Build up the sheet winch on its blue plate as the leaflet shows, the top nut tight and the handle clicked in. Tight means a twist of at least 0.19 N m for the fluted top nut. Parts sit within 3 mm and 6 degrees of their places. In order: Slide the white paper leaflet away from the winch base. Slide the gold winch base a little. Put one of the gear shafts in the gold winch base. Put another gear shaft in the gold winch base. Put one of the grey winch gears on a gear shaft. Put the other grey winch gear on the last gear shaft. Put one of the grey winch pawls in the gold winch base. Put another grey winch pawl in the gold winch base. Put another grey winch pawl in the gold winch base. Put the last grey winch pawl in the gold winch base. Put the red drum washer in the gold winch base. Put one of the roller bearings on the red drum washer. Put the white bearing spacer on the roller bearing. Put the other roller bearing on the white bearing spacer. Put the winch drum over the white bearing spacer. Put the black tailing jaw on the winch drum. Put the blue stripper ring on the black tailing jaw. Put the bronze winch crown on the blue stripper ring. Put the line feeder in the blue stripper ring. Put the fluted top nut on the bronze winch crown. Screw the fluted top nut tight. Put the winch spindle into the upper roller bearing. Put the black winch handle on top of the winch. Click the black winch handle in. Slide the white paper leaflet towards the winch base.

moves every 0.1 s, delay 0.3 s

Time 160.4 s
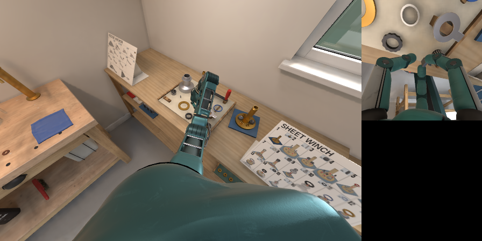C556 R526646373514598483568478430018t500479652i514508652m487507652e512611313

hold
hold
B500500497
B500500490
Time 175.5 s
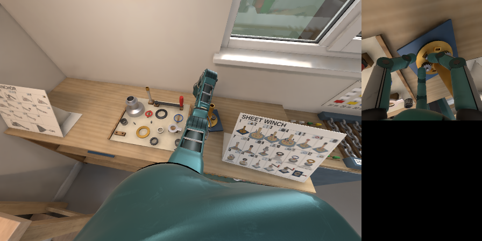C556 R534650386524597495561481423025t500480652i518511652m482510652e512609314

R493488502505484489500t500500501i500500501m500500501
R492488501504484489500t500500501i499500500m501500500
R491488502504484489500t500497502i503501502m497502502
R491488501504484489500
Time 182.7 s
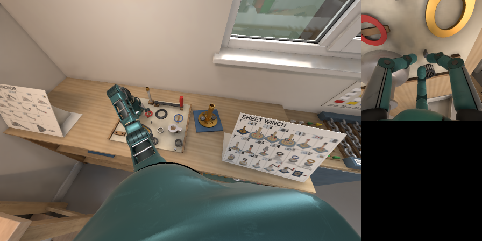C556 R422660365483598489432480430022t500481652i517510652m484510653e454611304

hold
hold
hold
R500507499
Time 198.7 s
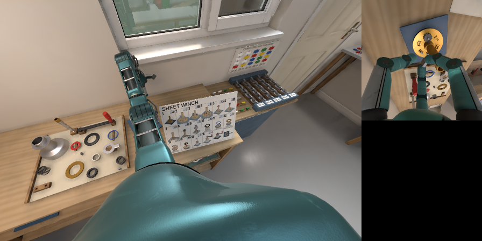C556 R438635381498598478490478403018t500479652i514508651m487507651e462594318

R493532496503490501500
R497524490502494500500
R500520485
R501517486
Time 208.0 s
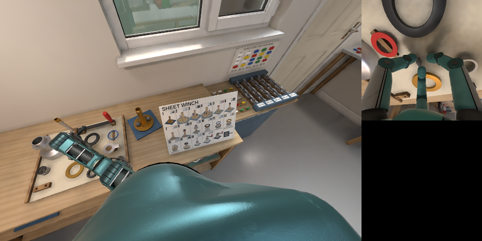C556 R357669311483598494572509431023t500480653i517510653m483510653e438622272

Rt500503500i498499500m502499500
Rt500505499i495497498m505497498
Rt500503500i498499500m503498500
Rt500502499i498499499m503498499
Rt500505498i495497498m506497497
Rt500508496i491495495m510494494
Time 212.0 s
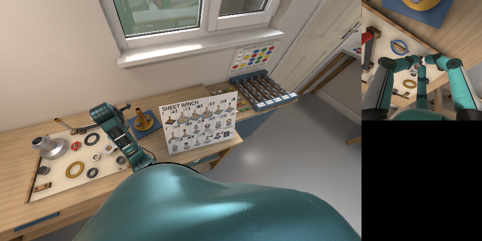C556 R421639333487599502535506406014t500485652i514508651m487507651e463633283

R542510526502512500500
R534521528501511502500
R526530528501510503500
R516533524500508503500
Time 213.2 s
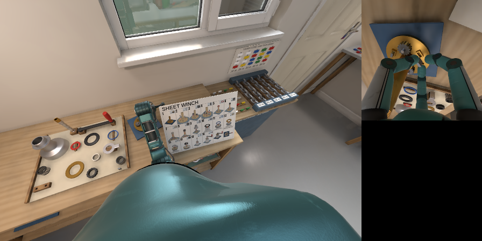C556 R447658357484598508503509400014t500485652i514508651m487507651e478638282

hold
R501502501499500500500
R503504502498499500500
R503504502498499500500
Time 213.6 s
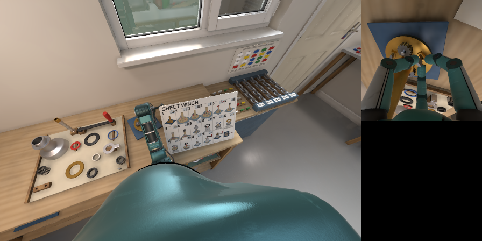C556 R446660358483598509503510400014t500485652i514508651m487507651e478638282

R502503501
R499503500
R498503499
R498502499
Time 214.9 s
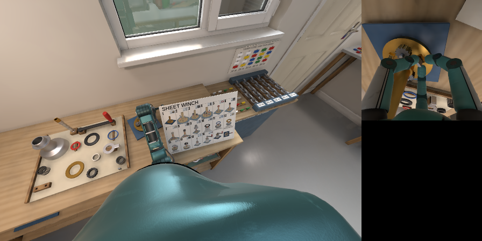C556 R446663358483598507504507400014t500485652i514508651m487507651e478638282

hold
hold
R501503500
hold
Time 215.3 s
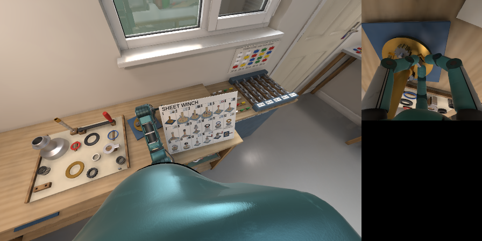C556 R446664358483598507503508400014t500485652i514508651m488507651e478638282

R501503500
hold
hold
R501498500
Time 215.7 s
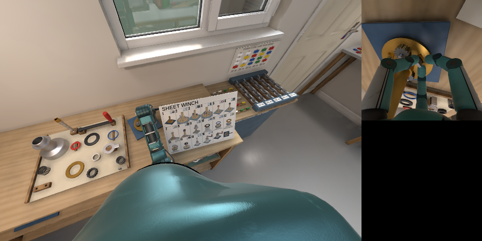C556 R446664358483598507503508400013t500485652i514508651m488507651e478639282

R501494500
R500494501
hold
hold
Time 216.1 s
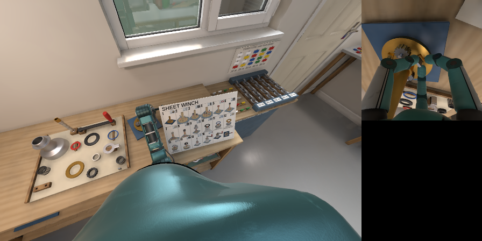C556 R446663357483598507503507400014t500485652i514508651m488507651e478638282

hold
R502498501499500500500
R504498501498500501500
hold
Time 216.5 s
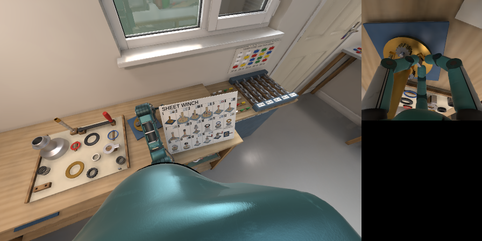C556 R446662358483598507503507400014t500485652i514508651m488507651e478638282

R502501500
R499502500
R498503499
hold
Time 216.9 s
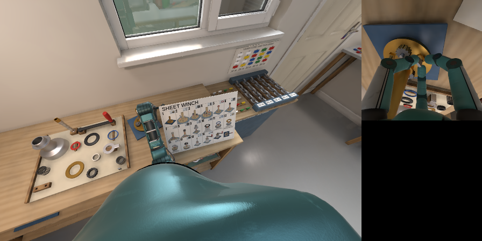C556 R447661358483598505503506400014t500485652i514508651m488507651e478638283

R499501500
hold
hold
R499501500500501500500
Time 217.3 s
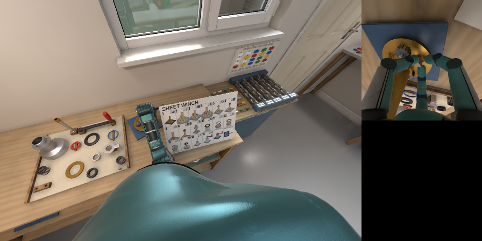C556 R447662358483598505503506400014t500485652i514508651m488507651e478638283

R498503499
R498503499
R498503499
R499501500
hold
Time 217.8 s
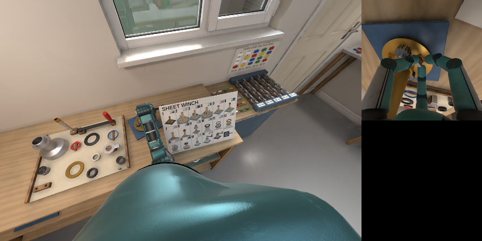C556 R446663358483598505502505400014t500485652i514508651m488507651e478638283

R501501501
hold
hold
hold
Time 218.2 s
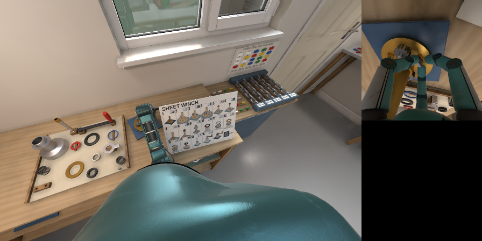C556 R446664358483598505502506400014t500485652i514508651m488507651e478638282

R499500500
hold
hold
R499500499
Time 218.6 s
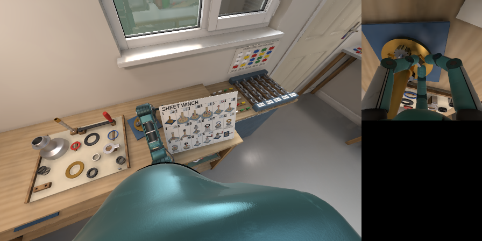C556 R446664358483598505502505400014t500485652i514508651m488507651e478638282

hold
R500500498
hold
hold
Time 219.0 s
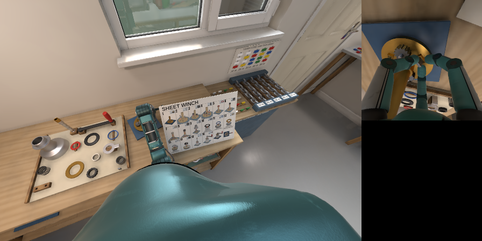C556 R446664358483598505502506400014t500485652i514508651m488507651e478638282

R500500499
hold
R501500500
hold
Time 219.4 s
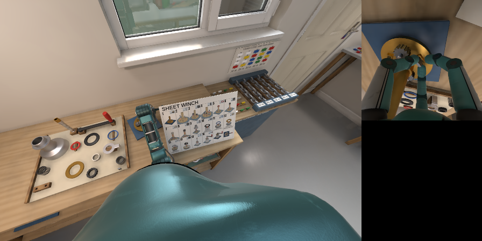C556 R446664357483598505502506400014t500485652i514508651m488507651e478638282

R501500501
R500500501
R500500501
hold
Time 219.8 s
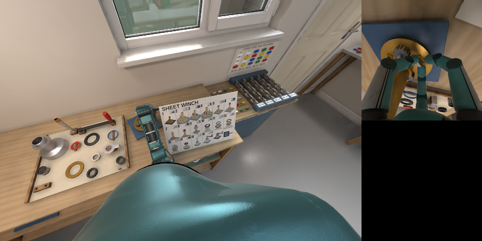C556 R446664357483598505502505400014t500485652i514508651m488507651e478638282

R499500500
R499501499
R499501499
hold
R500501500
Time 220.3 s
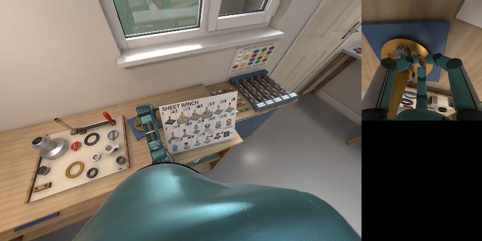C556 R446664358483598505502506400014t500485652i514508651m488507651e478638282

hold
hold
hold
Rt500504499i502501501m505497498
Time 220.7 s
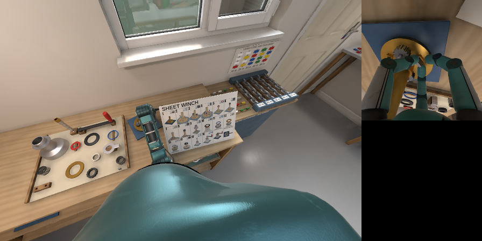C556 R446664358483598505502506400014t500485652i514508651m488507651e478638282

Rt500501500i501500500m501500500
Rt500499500m499500500
Rt500499499i501501499m499501499
Rt500498499i502501500m498501499
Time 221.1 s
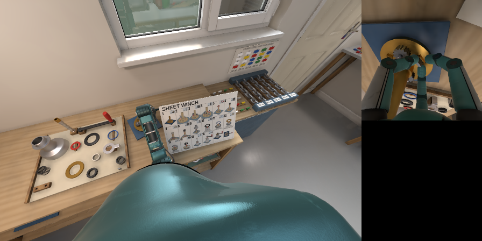C556 R446664358483598505502506400015t500484652i515508652m487507652e478638282

Rt500497499i503502500
Rt500494500i505503501m495503501
Rt500495501m495503501
Rt500496501
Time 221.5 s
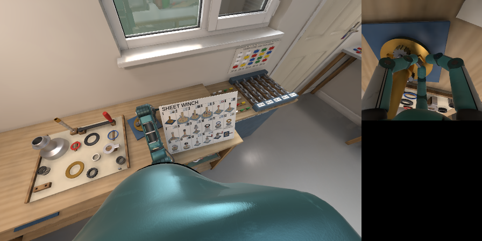C556 R446664357483598505502506400020t500481652i516509651m485509651e478638282

Rm497502501
Rt500497501i501501501
hold
Rt500497501
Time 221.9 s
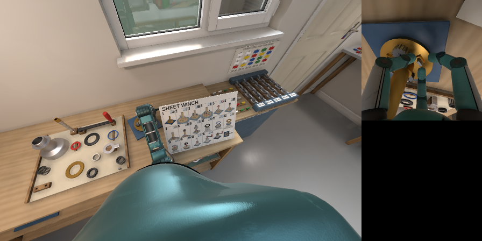C556 R446664357483598505502506400029t500477652i520512652m480512652e478638282

hold
R501496500t500496501
R502487500
R506480498t500497501
R511477494t500501500
R512474492499501499500
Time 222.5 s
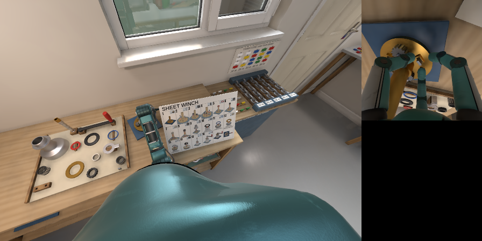C556 R446662357483598505502506400033t500474653i521512653m479512652e478638283

R509470494499503497500
R503464495498506495500
R497456495498510495500
R494452495499511496500t500501500
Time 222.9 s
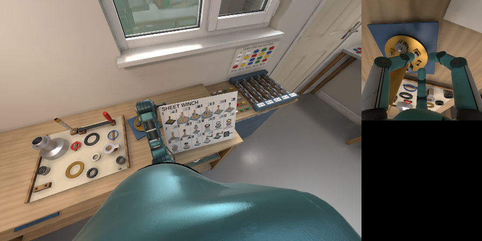C556 R450651355484599505500505400032t500475653i521512653m479512652e478636286

R492452496502511497500
R493460498503509498500
R494469501504506499500
R496482502503504499500
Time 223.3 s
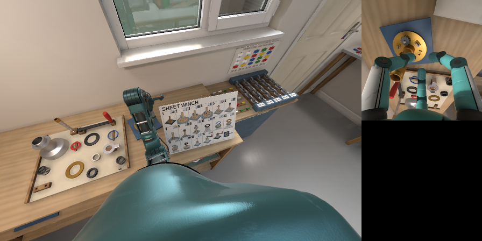C556 R449633353490599507486506401032t500476653i521512653m479512652e470628294

R498492502
hold
R500500500
hold
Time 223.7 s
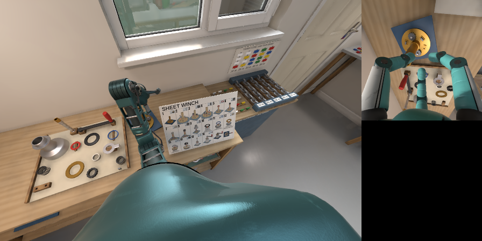C556 R447624354492599512479510403032t500476653i521512653m479512652e465624297

B496500500
B485500499
B470500497
B456500495
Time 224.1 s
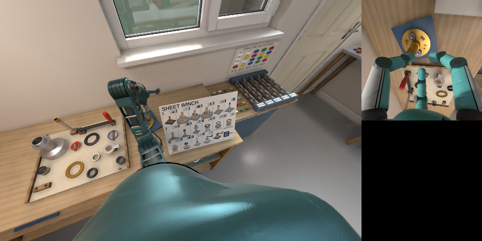C556 R447624353492599512479510403032t500476653i521512653m479512652e465624297

B445500494
B440500493
B440501493
B447501493
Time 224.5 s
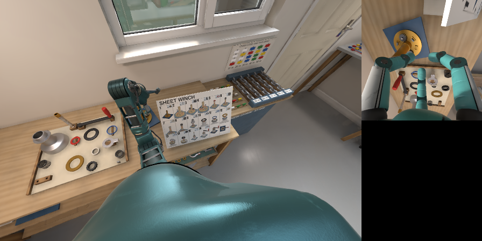C556 R447624353493599512480510403032t500476653i521512653m479512652e465624297

B457500496
B471500499
hold
R499502503500500500500 B498500503
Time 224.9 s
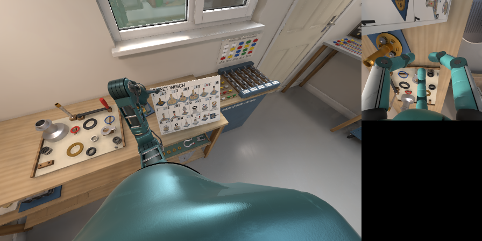C556 R447624354492599512479510403032t500476653i521512653m479512652e465624299

B501500513
B500500523
R499499498 B500500533
B500500542
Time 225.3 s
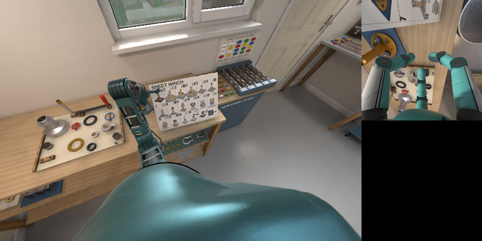C556 R447624353492599512479510403032t500476653i521512653m479512652e465624297

B500500551
R499501501 B500500559
B500500565
R499500500500499500500 B500500571
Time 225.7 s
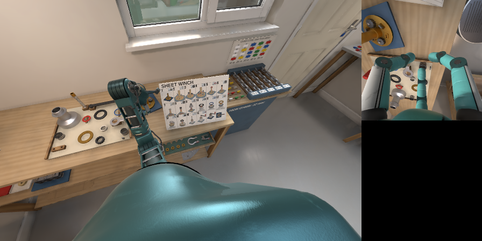C556 R447624354492599512479511403032t500476653i521512653m479512652e465624298

B500500576
B500500580
B500500583
R500500500 B500500586
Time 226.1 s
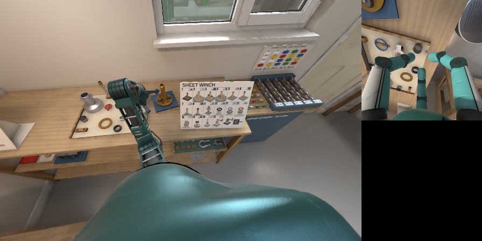C556 R447624353492599512480510403032t500476653i521512653m479512652e465624297

B500500587
B500500586
B500500584
B500500582
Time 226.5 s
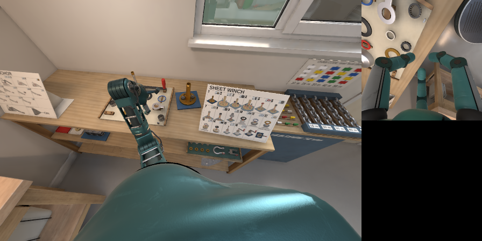C556 R447624353492599512480510402032t500476653i521512653m479512652e465624297

B500500579
B500500573
B500500568
B500500561
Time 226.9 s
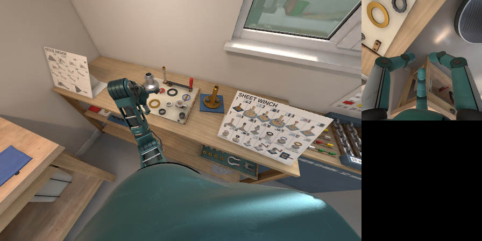C556 R447624353492599512480510403032t500476653i521512653m479512652e465624297

R501500500 B500500553
B500500545
B500500536
B500500527
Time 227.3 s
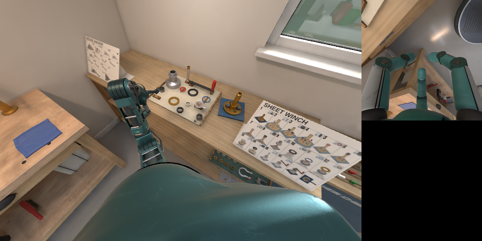C556 R447624353492599512480510403032t500476653i521512653m479512652e465624297

R501500500 B500500517
R502500501500501500500 B500500508
hold
hold
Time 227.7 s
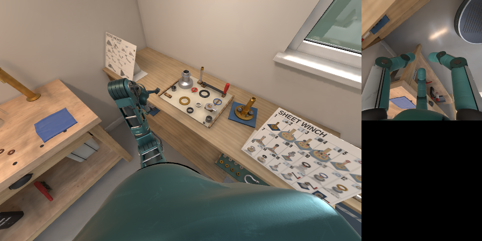C556 R447624353492599512480510403032t500476653i521512653m479512652e465624297

hold
hold
R507503501500504500500t500503500i498499500m502499500
R516506502500508500500t500502499i497498499m502499499
R526510503501513500500t500506498i493496497m507496497
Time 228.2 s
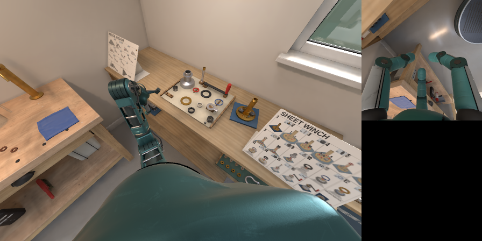C556 R447624354492599512479510403032t500476653i521512653m479512652e465624297

R533512503501517501500t500501500i499500500m501500500
R537514504501520501500t500503499i497498499m503498499
R538514504501520501500t500500501i501500502m499501502
R538514504500520500500t500501500i499499500m501500500
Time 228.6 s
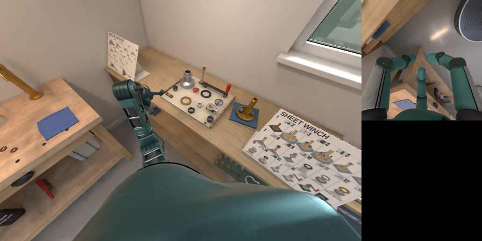C556 R455627355494599514467511406022t500480651i516510651m483510651e470627296

R538513504500520500500t500504499i495497498m505497498
R537513504501520500500t500499500i501500500m500500501
R537513504501520500500t500498501m499501501
R538513504501521500500
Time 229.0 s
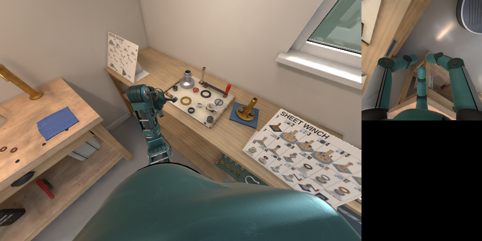C556 R471633356496599516441511420021t500481652i516509652m483510652e476630295

R539513504501521500500
R539513504500520500500
R540513505500520501500
R541513505501520501500
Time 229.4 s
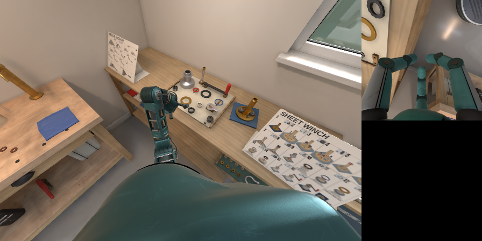C556 R487638358501598518420511440022t500480652i517510652m483510652e483632293

R541514504501520500500
R540514503500520500500
R540514503500520500500
R541514502501521500500
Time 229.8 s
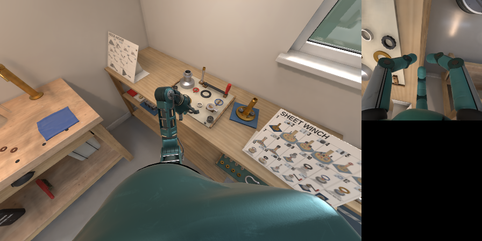C556 R503644360504598518407510466023t500480653i517510652m483510652e489632294

R541515501501521500500
R539516500500520500500
R537516499500519500500
R531516500501517500500
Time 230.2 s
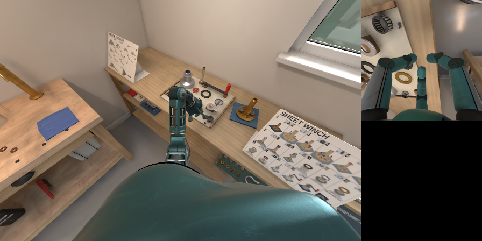C556 R520650360509598516401510494023t500480653i517510652m483510652e496631296

R523516501501515500500
R514517501500510500500
R507516500500506500500
R503510499
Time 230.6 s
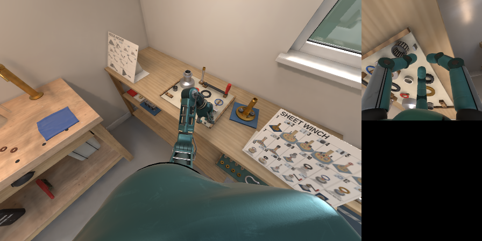C556 R535657360512598514402509520023t500480653i517510652m483510652e502630297

R501504499
hold
hold
R499506501
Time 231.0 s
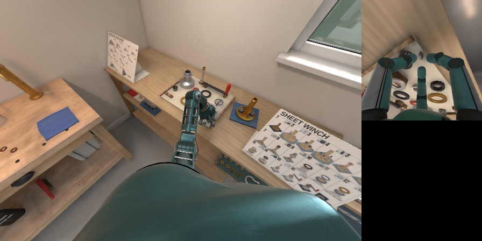C556 R538662360513598513404509528023t500480653i517510652m483510652e502630297

R498513501499500499500
R498516501
R499514500
R500509500
